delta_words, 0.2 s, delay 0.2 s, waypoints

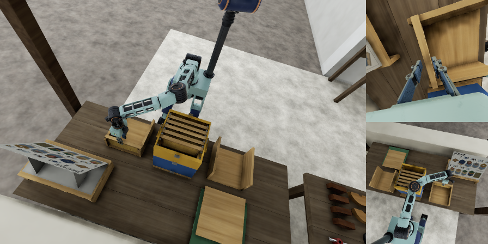R -235 1080 533, 0 100 0, 28 0 96, 33. Base. Camera 1228, 12 83 54, 99 -15 0

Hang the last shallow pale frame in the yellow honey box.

R down 24 tipleft 1 B500500500
